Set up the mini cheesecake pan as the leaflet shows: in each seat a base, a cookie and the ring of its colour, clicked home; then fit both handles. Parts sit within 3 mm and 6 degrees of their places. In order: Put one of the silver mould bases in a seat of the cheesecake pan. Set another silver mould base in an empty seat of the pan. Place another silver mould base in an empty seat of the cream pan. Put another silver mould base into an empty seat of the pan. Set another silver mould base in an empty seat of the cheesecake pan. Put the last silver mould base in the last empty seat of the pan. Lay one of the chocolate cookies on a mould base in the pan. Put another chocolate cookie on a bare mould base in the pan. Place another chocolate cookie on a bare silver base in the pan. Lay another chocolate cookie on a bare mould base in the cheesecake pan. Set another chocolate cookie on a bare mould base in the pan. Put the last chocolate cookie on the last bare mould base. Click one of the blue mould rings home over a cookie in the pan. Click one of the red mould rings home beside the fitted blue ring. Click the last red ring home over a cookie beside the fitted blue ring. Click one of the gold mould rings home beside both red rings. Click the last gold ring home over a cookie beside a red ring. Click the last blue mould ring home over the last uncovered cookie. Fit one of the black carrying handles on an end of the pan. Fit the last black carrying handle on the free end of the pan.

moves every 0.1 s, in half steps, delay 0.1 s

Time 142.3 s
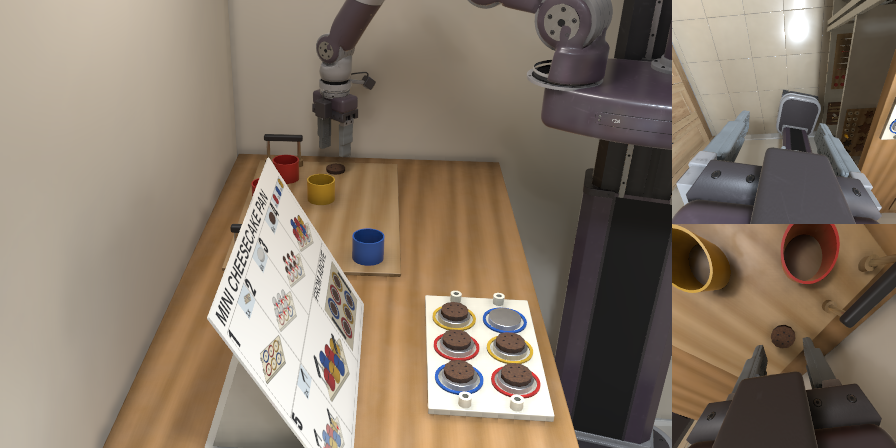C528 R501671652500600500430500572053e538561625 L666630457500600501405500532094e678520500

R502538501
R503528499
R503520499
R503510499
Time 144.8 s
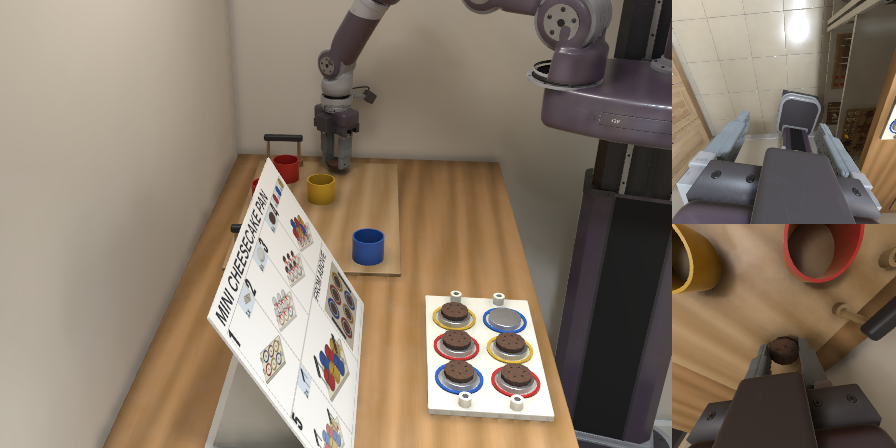C528 R502676651500600500430500572041e537565625 L666630457500600501405500532094e678520500

R524456420
R529474402
R530490395
R533500395
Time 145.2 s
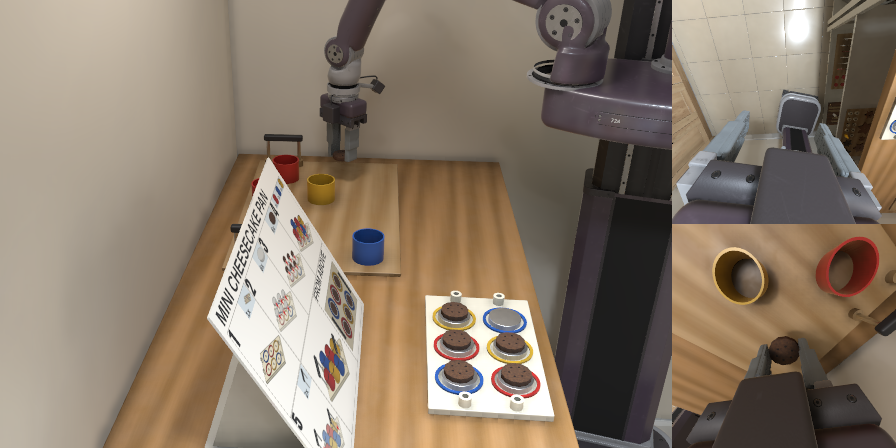C528 R506668637499600500430499572041e537551617 L666630457500600501405500532094e678520500

R533502395
R532500397
R531500394
R531500394
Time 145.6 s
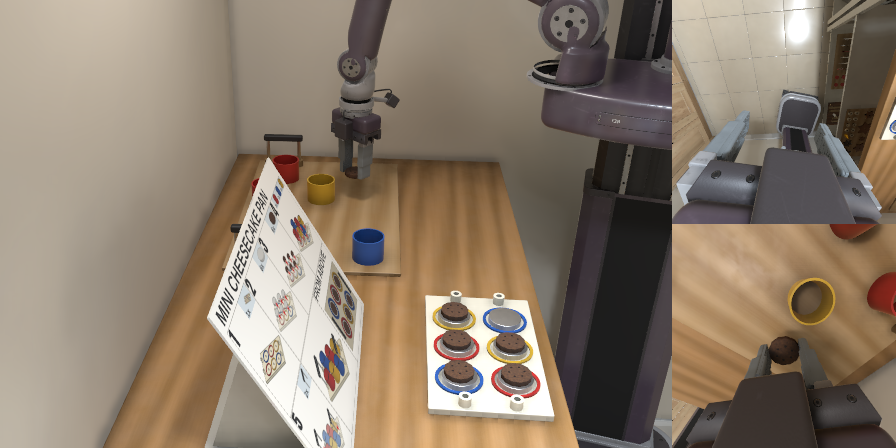C528 R512668615499600500430499572041e535545605 L666630457501600501405500532094e678520500

R533500395
R533500395
R532500397
R535502399
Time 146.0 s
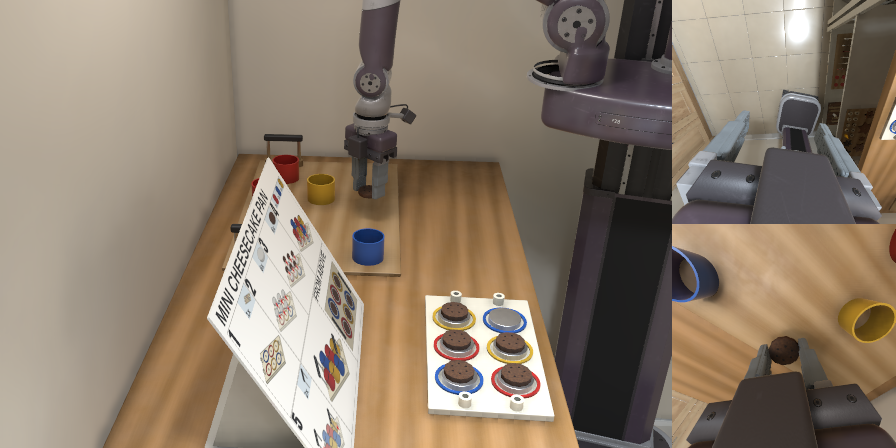C528 R518669592499600500430499572041e532543589 L666630457500600501405500532094e678520500

R537500400e500498412
R541498400e514498409 Le500496493
R546498404e534500412 Le501496496
R554498406e550502416 Le500498500
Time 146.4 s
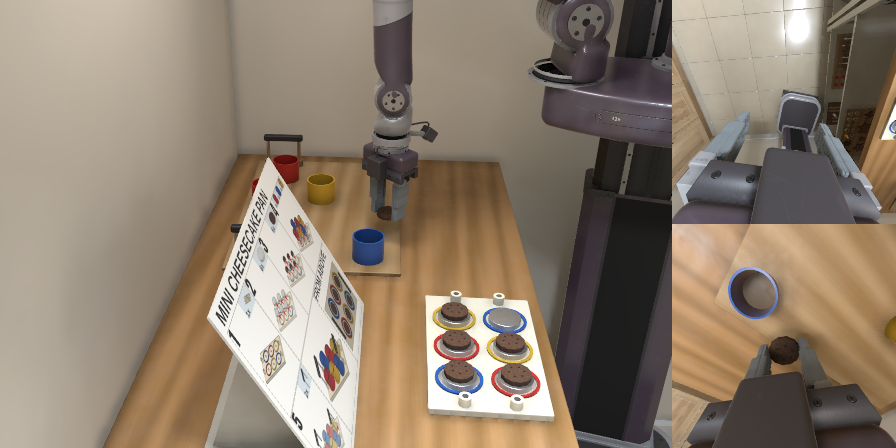C528 R526669571500600500430499572041e533543571 L666630457501600501405500532094e678519500

R559498410e555502419 Le500498500
R561500411e552502417 Le500498500
R560502412
R561502411
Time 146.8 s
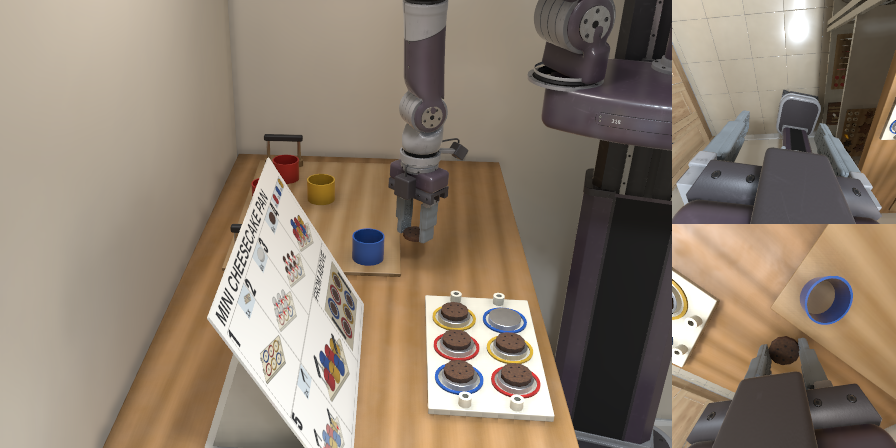C528 R537669550499600500430500572041e544543553 L666630457500600501405500532094e678519500

R560502412
R563502412
R563502412
R561502411
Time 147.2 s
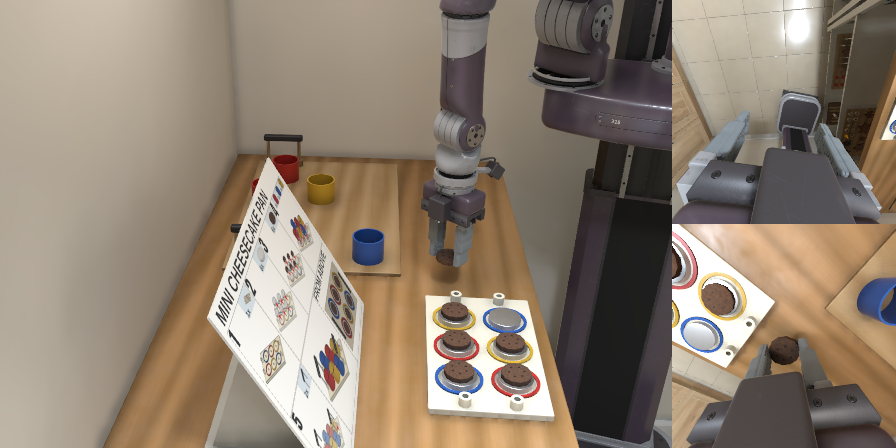C528 R550670531500600500430500572041e555543535 L666630457501600501405500532094e678519500

R557502413
R553504415500500500500
R547506421
R535512439
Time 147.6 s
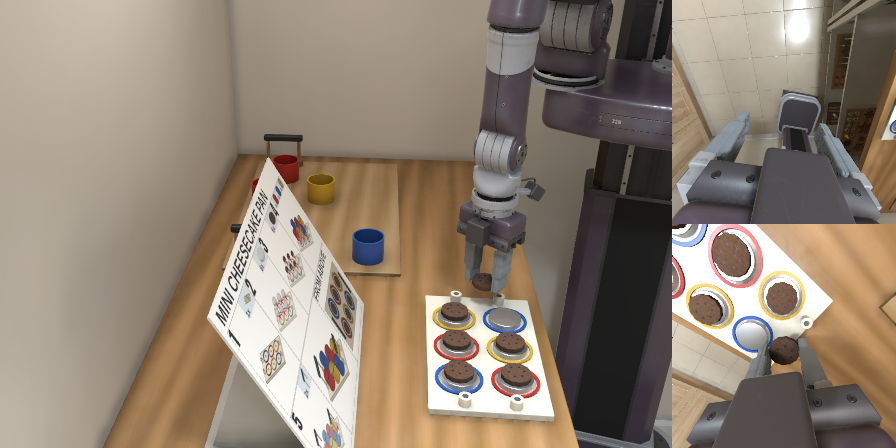C528 R562671513500600500430500572041e568545522 L666630457500600501405500532094e678519500

R525520462
R514520483
R506514494
R502506501
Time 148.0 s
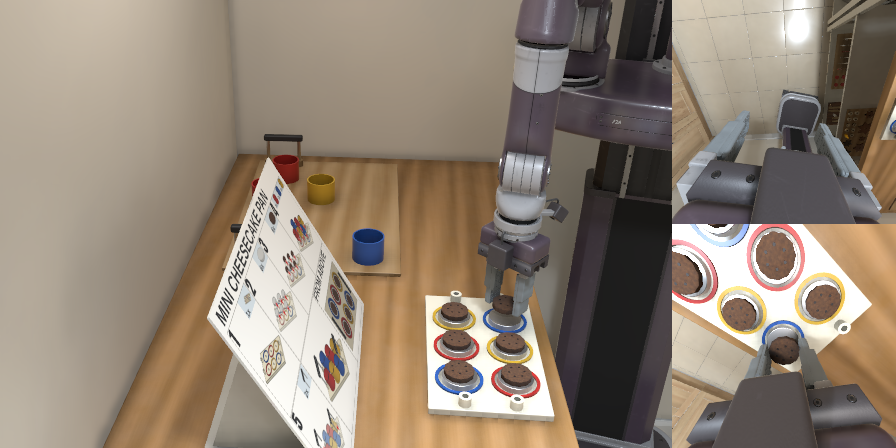C528 R568675504499600501430499572041e574549516 L666630457500600501405500532094e678519500

R501502503
hold
hold
hold
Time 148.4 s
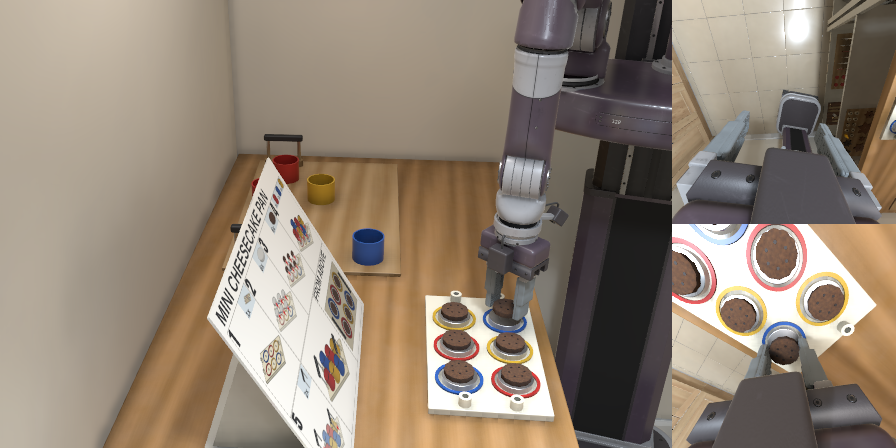C528 R568676504500600500430500572041e574550516 L666630457500600501405500532094e678519500

hold
hold
R499498504
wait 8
R500506500
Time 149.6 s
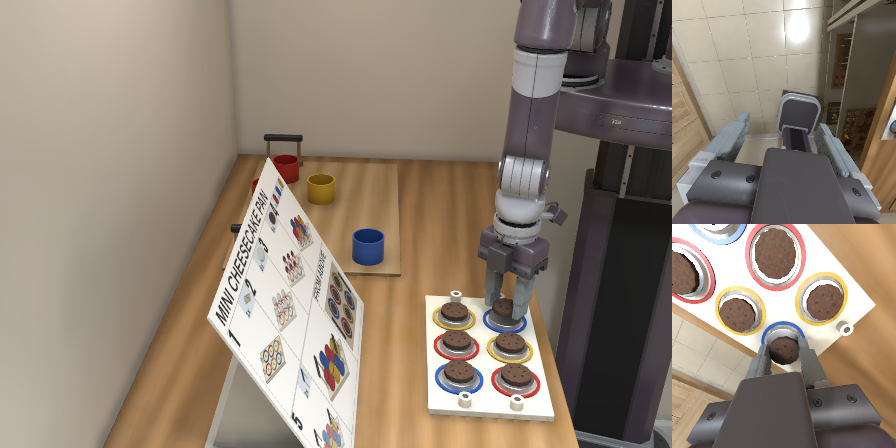C528 R568676504500600500430500572041e574550516 L666630457500600501405500532094e678519500

R501512498
R501514498
R502510501
hold
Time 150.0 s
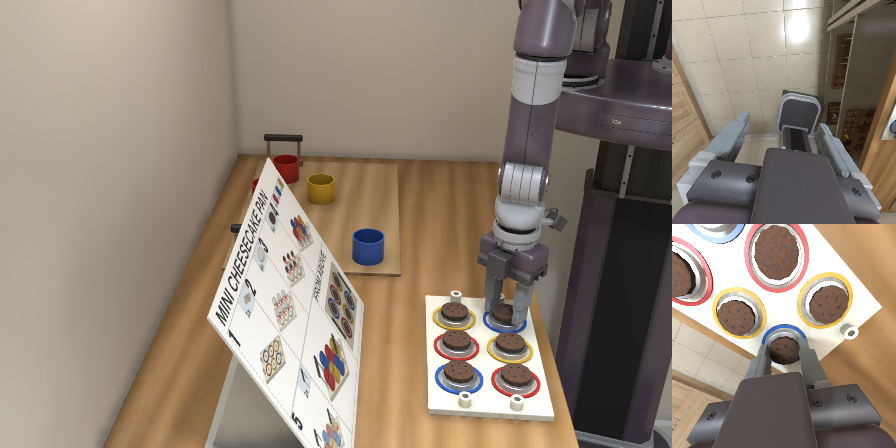C528 R568678503500600500430500572041e574552515 L666630457500600501405500532094e678519500

hold
hold
R500500500500500500512
hold
R501498503
